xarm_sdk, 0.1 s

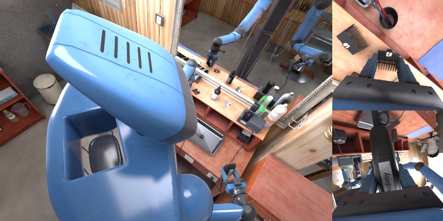R 448 -120 1111, 20 92 -33, -98 21 0, 52. L 519 590 1020, 0 0 -100, -87 49 0, 50. Base. Camera -32 -251 2095, 24 51 -83, 94 -33 7
right.set_servo_cartesian([447.5, -120.4, 1110.9, 180.0, 70.9, -102.2])
right.set_gripper_position(466)
left.set_servo_cartesian([518.7, 590.0, 1019.8, -180.0, 0.0, -119.6])
left.set_gripper_position(455)
base.move(0.0, 0.0, 0.0)

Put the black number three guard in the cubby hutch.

right.set_servo_cartesian([446.9, -120.7, 1111.9, 180.1, 71.0, -102.1])
right.set_gripper_position(378)
left.set_servo_cartesian([518.9, 590.1, 1015.4, -179.9, 0.1, -119.6])
left.set_gripper_position(401)
base.move(0.0, -0.1, 0.0)
